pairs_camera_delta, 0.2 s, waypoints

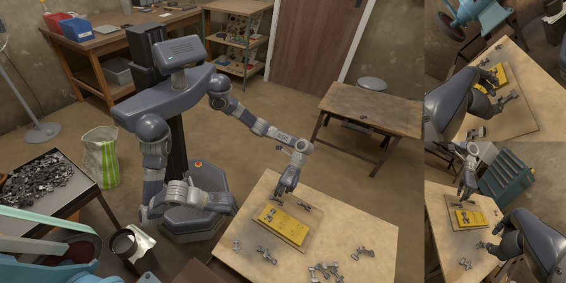R 64 258 844, 36 69 63, 93 -35 -14, 10, tips 15 29 124, 15 65 126, 7 44 74, -10 40 66, -21 40 59. L 323 236 1081, -9 80 59, 56 -45 69, 28, tips 14 -28 124, 24 -80 127, 5 -62 127, -10 -40 59, -21 -37 54. Base. Camera 1424, -2 -74 -67

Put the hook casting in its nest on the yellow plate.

R: position x=+40 y=-3 z=+32 rotation rx=-1.6 ry=-7.5 rz=-2.9 grip=+1 thumb thumb_x=+0 thumb_y=+1 thumb_z=+0 index index_x=+0 index_y=+0 index_z=+0 middle middle_x=+0 middle_y=+0 middle_z=-1 ring ring_x=+0 ring_y=+0 ring_z=+0 little little_x=+0 little_y=+0 little_z=+0 | L: position x=+14 y=-13 z=+0 rotation rx=-2.2 ry=-5.9 rz=-5.4 grip=-1 thumb thumb_x=+0 thumb_y=-2 thumb_z=+0 index index_x=-1 index_y=-3 index_z=+0 middle middle_x=+0 middle_y=+1 middle_z=+0 ring ring_x=+0 ring_y=+0 ring_z=+0 little little_x=+1 little_y=-1 little_z=+1 | base forward=+0 left=+0 turn_left=+0.0
